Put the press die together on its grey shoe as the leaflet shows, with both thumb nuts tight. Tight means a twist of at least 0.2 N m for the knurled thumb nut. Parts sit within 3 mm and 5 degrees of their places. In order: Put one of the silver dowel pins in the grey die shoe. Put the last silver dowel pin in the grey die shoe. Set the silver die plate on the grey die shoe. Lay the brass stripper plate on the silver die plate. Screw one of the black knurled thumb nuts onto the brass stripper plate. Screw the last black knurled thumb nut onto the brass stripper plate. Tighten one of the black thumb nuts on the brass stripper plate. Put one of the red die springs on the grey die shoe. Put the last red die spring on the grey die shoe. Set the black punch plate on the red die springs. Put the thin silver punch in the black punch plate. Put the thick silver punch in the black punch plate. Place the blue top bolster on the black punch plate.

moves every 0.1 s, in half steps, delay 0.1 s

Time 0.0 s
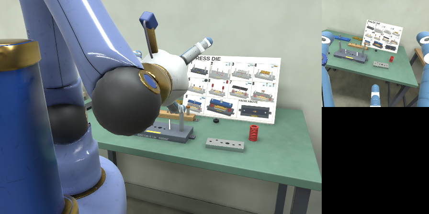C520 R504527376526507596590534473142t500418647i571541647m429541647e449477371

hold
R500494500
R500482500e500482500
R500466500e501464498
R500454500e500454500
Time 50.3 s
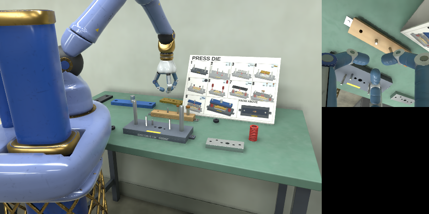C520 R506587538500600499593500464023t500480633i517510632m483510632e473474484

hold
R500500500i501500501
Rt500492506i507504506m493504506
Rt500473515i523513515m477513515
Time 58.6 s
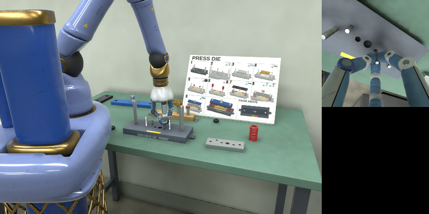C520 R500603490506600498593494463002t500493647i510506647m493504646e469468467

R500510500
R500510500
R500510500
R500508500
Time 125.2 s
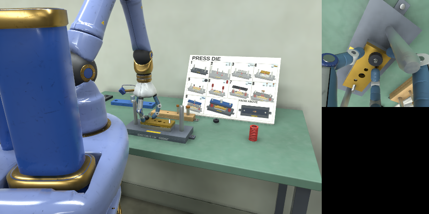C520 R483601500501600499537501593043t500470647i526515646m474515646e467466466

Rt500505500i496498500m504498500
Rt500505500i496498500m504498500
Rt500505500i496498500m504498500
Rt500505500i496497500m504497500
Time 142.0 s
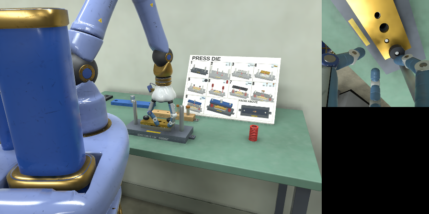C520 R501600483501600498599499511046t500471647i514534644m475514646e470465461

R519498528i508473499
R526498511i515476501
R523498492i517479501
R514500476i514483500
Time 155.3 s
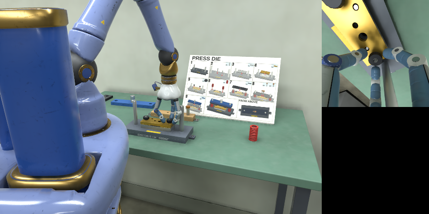C520 R506601490501600499599500516032t500476647i521511646m479513647e473468464

R502498501t500502500i499500500m502499500
R502498501501502503500t500506500i496498500m504497500
Rm504497500
R501500498500502500500t500506500i496498500m505497500
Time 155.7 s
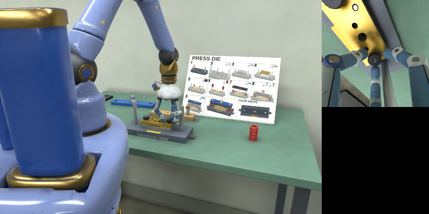C520 R507600490500600499599500515029t500478647i520511646m480512647e474468464

Rt500501500i496498501m505497500
Rt500500499i496498500m505497500
R500500500t500502499i499500500m502499499
Rt500516493i485492491m516491490
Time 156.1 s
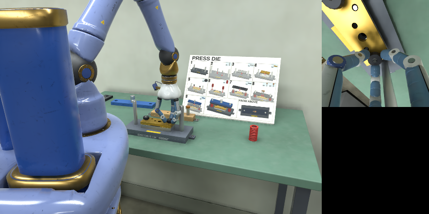C520 R507600490500600499599500514022t500480647i517509647m484509648e474468464

Rt500527485i472484479m529483478
Rt500533479i464479468m537478467
R501498498500502500500i465480469
R501498498500518500500t500526485i470484478m532480475
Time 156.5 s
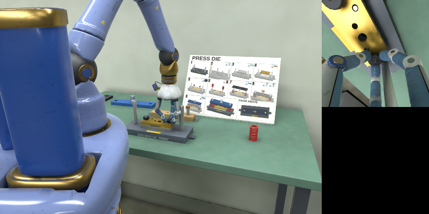C520 R506601490500600499599500514017t500483646i515507645m486509646e473468464

R501498498500536500500i471485479m530481476
R500498500500542500500t500528483i467485475m533478472
R502498501500540500500i466487475m531477473
R502498501500540500500i464488475m530475473
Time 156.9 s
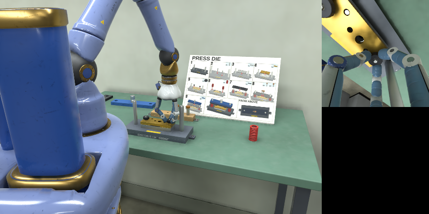C520 R506601490499600499600501490017t500484646i517504645m488512646e472468466

R502498501500540500500t500530480i461488470m531472468
R502498501501538498500i460490470m530471469
R502496501501536498500i459491470m529470469
R503496502500530500500
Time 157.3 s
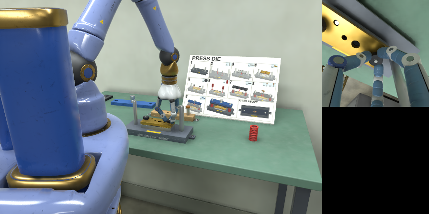C520 R506601489499600499594501467017t500484646i518502645m490513645e471468467

R504498501500520500500i458492470m528468469
R504496501501514498500e501498496
R503496499501514498500t501530481i458494471m528467468
R500500500500500500500
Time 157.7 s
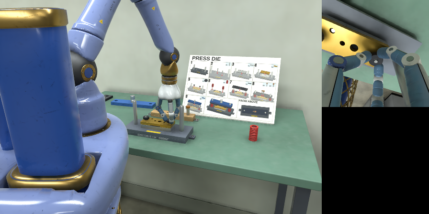C520 R506601489499600499588501452017t500484646i518502645m490513646e471468468

Rt501530480i457495470m528466467
Rt501530481i457495470m527465468
hold
Rt501530480i457496470m527465467
Rt501525485i462496476m525469473
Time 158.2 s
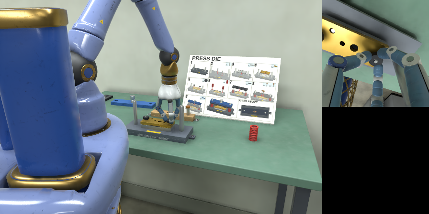C520 R506601489499600499588501453018t500484646i518503645m489513646e471468468

Rt500510496i486496494m510487493
Rt500499500i500499500m500500501
Rt500499500i501500500m499500500
Rt500499500i500501500m498500500
R500500500500500500500t500499499i500502499m498500499
Rt500496500i503504500m494502500
Rt500491500i506508500m489502500
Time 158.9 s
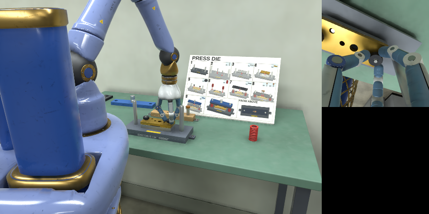C520 R506601489499600499588501453023t500481646i520503646m487515646e471468467

R500500500t500493500i504509501m491500500
Ri501506501m494499500
Rm498498500
hold
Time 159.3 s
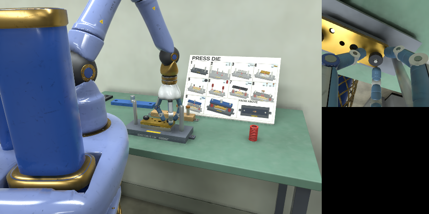C520 R506601489499600499588501453038t500473646i524512646m478515646e471468468

Ri499501500
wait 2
R497476501500496500500
R493454503500486500500
R477456508500454500500
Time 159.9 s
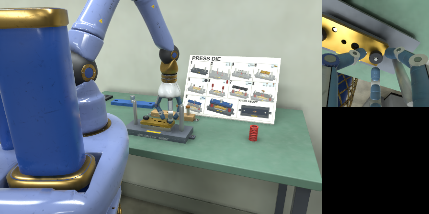C520 R506597490499600499589501455038t500473646i523514647m477514646e470467467

R463470518500424500500
R455484523500408500500
R454490521500406500500
R453496519499404502500
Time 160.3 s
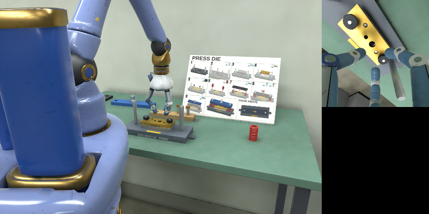C520 R497591494500600499598500518038t500473646i523514647m477514646e463462461

R453500519499404502500
R454504521501404503500
R455510520501408503500
R460520516500418500500
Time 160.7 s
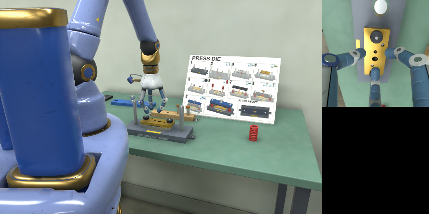C520 R488592497500600499570501572038t500473646i523514647m477514646e463462460

R468530514500434500500
R482536509500462500500
R493536503
R499522502502498501500
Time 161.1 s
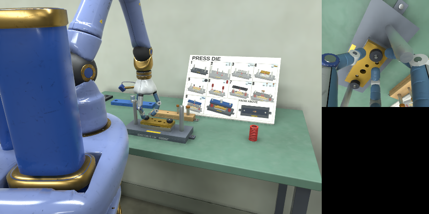C520 R483599500501600498536501593038t500473646i523514647m477514646e464464464

R500506500
hold
hold
R500500500500502500500t500502500i498498500m501499500
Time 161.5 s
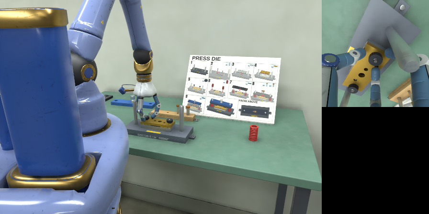C520 R482600500500600499536501593038t500473646i523514647m477514646e466465466

Rt500504500i496497500m503498500
Ri496497500
Rt500504501i496498500m503498501
Rt500504501i495498500m503498501
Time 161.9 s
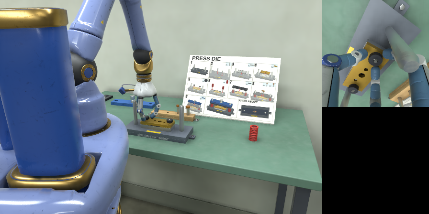C520 R482600500500600499537501593030t500477646i520511647m479512646e466466466

Rt500505500i495498500m504498500
Rt500506500i495497500m505497500
Rt500506500i500500499m505497500
Rt500501499i498499499m501499499
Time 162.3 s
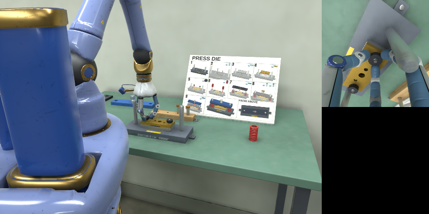C520 R482600500500600499537501593022t500482648i517510647m483510648e466465466

Rt500512493i483490490m515491491
Rt500521487i471483481m526485481
Rt500523487i470483479m527484480
R501498498498504499500i472483480m527484481
R501498498498520499500
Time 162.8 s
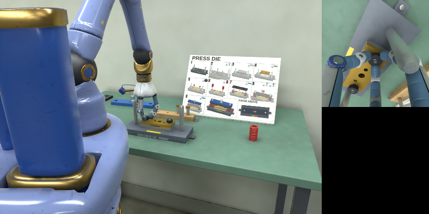C520 R482601500500600499537501593018t500483646i515509646m485509646e466466466

R500498500500536500500t500523487i471482479m528483480
R500498500500542500500t500526484i467481474m530481476
R500498500500540500500t500529481i464480470m532478472
R500498500500538500500t500530480i461481468m531476471
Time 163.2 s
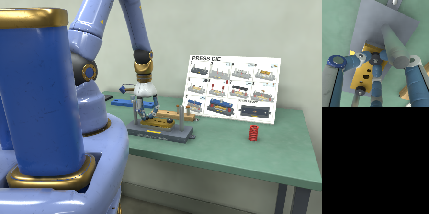C520 R483601500500600498558501581018t500483646i516507646m489512645e464466468

R500498500500540500500m529474472
R497498501500540500500i460484468
R499496502500538500500i459485468m525472473
R498496503500528500500i458487468m524470473
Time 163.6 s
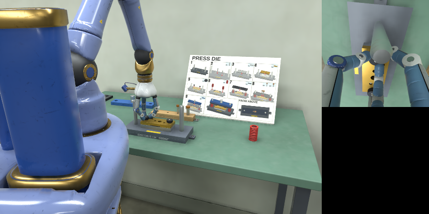C520 R483601499499600498577502564018t500484646i519504646m492514644e463466468

R498498503501518498500i457488468m522468474
R500500500500496500500
Rt501530480i456489468m521467473
hold
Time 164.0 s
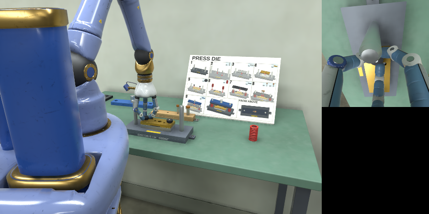C520 R483601499499600498583502556018t500484646i519504646m493514644e463466469

Rt501530480i456490467m521466473
Rt501530480
Rt501521488i467491480m520477481
Rt500505498i492498497m504494497
Rt500499500i501500500m499500500
Rt500499500i500501500m498500500
